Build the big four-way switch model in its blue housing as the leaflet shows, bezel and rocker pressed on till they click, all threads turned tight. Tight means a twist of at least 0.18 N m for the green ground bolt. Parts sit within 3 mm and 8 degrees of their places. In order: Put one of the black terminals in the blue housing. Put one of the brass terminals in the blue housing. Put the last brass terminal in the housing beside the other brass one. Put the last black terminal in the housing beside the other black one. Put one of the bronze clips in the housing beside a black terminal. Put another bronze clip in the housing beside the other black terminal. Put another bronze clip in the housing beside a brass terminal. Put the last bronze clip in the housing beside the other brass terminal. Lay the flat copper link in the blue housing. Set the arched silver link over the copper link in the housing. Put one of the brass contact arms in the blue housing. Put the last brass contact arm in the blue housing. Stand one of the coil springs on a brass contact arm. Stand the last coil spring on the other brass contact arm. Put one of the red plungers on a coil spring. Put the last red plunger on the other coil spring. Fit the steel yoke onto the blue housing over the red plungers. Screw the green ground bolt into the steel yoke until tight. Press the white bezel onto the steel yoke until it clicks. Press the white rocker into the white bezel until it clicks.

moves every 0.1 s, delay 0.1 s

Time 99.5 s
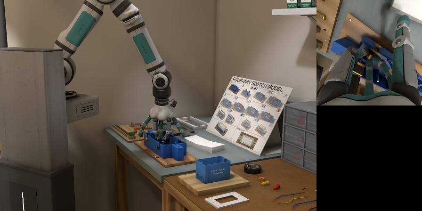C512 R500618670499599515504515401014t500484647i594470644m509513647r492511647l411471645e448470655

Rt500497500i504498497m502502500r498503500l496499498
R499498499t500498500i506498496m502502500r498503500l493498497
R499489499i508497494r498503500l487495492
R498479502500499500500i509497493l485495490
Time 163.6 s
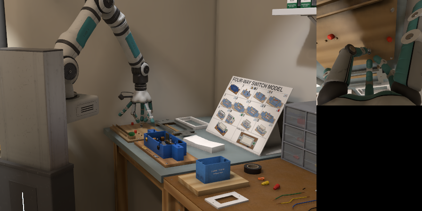C512 R476619749500600500568500574024t500479647i613463629m512516647r489517647l387463629e436478696

R500512498
R500509498
R500505499
hold
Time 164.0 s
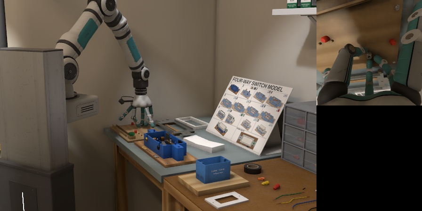C512 R476624749500600500568500574026t500479647i613463629m512517647r488517647l387463629e438481699

hold
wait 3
R501499498
hold
hold
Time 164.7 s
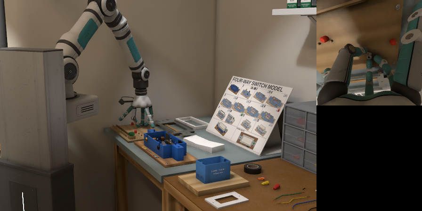C512 R476625749500600500568500574026t500479647i613463629m512517647r488517647l387463629e438481699

hold
Rt500503500m498497500r502496500
Rt500505500m497496500r503495500
Rt500505500m497496500
Rt500505500m497496500r504495499
Rt500505500m497496500r504495500
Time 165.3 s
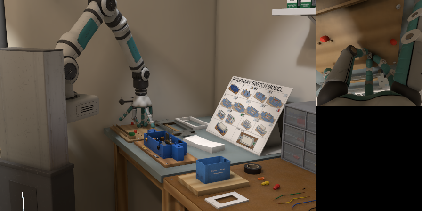C512 R476625749500600500568500574018t500483647i613463629m510514647r490514647l387463629e438481699

Rt500505500m497496500r503495500
Rt500505500m497495500r503495500
Rt500501499m499498499r501498499
Rt500504497i499500501m497496497r503496497l502500502
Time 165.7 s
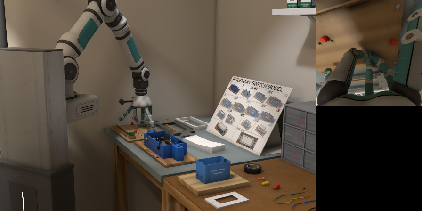C512 R476624749500600500568500574009t500487647i613463629m508511648r493510648l387463629e438481699

Rt500508495i496501504m495494495r505494495l505502505
Rt500510494i492503507m495494495r506493495l506502505
Rl507502506
Ri494502505l506502505
